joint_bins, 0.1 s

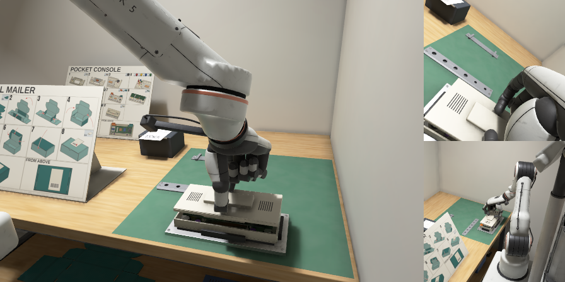R joints 75 26 108 -110 -53 83, 337 -483 866, 3 0 -100, 100 -8 3, 18, tips 24 39 155, 24 94 157, 9 64 89, -14 60 80, -31 59 72. Torso joints 495. Base. Camera -175 -573 1199, 91 21 -36, 21 -98 -4

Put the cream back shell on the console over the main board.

128 128 129 128 129 127 5 128 128 128 128 128 128 128 128 128 128 128 128 128 128 128 128 128 128 128
